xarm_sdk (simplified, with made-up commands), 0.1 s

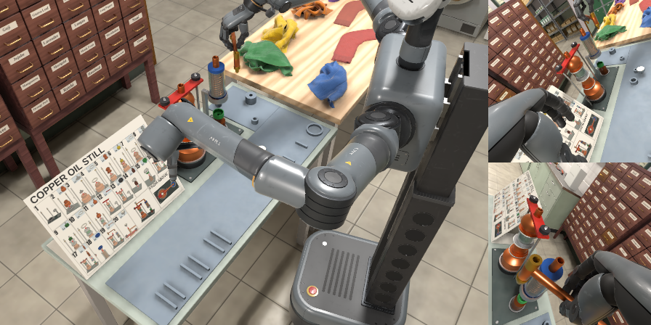R 578 -200 1121, 1 -1 -100, 90 43 0, 7, tips 16 35 123, 25 59 124, 6 58 124, -13 42 56. L 556 345 1118, 0 0 -100, -58 81 0, 56, tips 17 -11 124, 27 -83 125, 6 -83 125, -13 -40 67. Base. Camera 141 992 1956, 22 -63 -74, -95 -32 0
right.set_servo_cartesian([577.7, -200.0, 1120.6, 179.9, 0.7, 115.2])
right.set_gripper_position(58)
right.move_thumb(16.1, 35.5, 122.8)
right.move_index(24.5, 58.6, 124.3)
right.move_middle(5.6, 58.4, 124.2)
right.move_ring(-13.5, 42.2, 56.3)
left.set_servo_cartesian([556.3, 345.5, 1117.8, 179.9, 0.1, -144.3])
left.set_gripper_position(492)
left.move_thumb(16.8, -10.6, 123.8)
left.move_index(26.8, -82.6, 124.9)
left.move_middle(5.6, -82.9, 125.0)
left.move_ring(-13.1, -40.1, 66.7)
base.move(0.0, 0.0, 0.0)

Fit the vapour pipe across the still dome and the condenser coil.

right.set_servo_cartesian([584.5, -178.0, 1157.1, 179.9, 0.7, 107.0])
right.set_gripper_position(0)
right.move_thumb(20.5, 64.4, 109.2)
right.move_index(23.6, 43.6, 118.3)
right.move_middle(5.6, 43.6, 117.0)
right.move_ring(-13.3, 41.8, 57.0)
left.set_servo_cartesian([556.4, 345.8, 1117.7, 180.0, 0.1, -144.3])
left.move_thumb(16.7, -10.9, 123.8)
left.move_index(26.5, -82.5, 124.8)
left.move_middle(5.6, -83.1, 125.0)
left.move_ring(-13.3, -40.4, 66.0)
